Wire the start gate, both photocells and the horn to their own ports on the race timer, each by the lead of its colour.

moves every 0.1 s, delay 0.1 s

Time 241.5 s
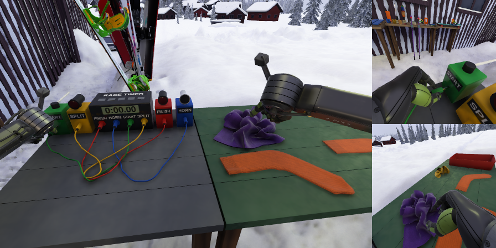C532 R564572378477576560593500536019t515523624i515570625m507544574r490540566l479539560e612542293 L373599392500574568600500501002t518466625i516442626m507455562r490457556l478458551e390567283

L500499502
L500499502
L500498502
hold
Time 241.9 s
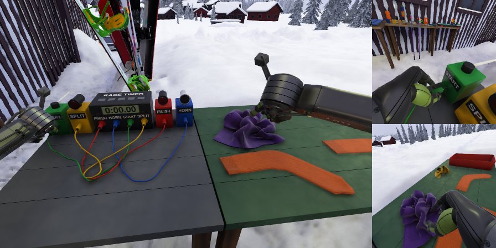C532 R564572378477576560593500536019t515523624i515570625m507544574r490540566l479539560e612542294 L373599393500574567600500501002t518466625i516442626m507455562r490457556l478458551e391567285

L500499501t500484494i503517493
Lt500481493i503520492
L501499499t501477491i504523490
hold
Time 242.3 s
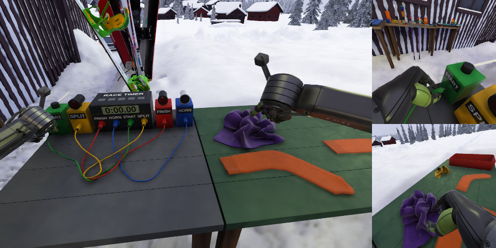C532 R564572378477576560593500536019t515523624i515570625m507544574r490540566l479539560e612542294 L373599393500574568600500501002t517466624i516442626m507455562r490457556l478458551e392567285

hold
hold
hold
hold
L502499501t501475490i502526488
